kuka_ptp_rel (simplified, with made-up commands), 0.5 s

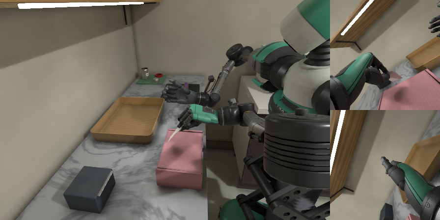R joints 90 87 -119 136 121 65 47, 482 -249 216, 73 61 30, 65 -76 -2, 0, tips 64 96 80, 23 80 105, 5 84 111, -13 78 105, -32 68 91. L joints 112 25 -115 135 5 -91 112, 460 -38 179, 68 -16 -72, -70 16 -70, 0, tips 15 -36 124, 17 -48 125, 6 -44 67, -10 -42 59, -22 -41 54. Torso joints 221. Base. Camera 523 535 564, -2 -88 -48, -100 5 -5

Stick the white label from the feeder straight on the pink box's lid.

R: PTP_REL {A1 -0.12, A2 -0.05, A3 -0.10, A4 -0.11, A5 -0.17, A6 0.10, A7 0.15}
L: PTP_REL {A1 -1.41, A2 -1.21, A3 0.12, A4 0.63, A5 -0.42, A6 -2.89, A7 1.04}
SET_torso({t1 0.8})
